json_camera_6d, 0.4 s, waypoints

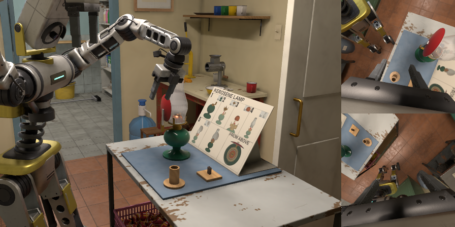R -223 -191 929, -1 96 27, -15 27 -95, 110. L -39 -65 1325, -35 81 46, 79 -1 61, 60. Base. Camera 618, 1 -96 -27
{"right": {"position": [-0.223, -0.191, 0.929], "rotation": [0.989, 0.049, -0.137, -0.145, 0.269, -0.952], "gripper": 0.110}, "left": {"position": [-0.039, -0.065, 1.325], "rotation": [-0.502, -0.581, 0.641, 0.790, -0.007, 0.613], "gripper": 0.060}, "base": [0.000, 0.000, 0.000]}

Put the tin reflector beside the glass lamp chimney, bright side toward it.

{"right": {"position": [-0.222, -0.191, 0.929], "rotation": [0.989, 0.049, -0.138, -0.146, 0.269, -0.952], "gripper": 0.110}, "left": {"position": [-0.040, -0.066, 1.323], "rotation": [-0.503, -0.580, 0.641, 0.790, -0.006, 0.613], "gripper": 0.060}, "base": [0.000, 0.000, 0.000]}
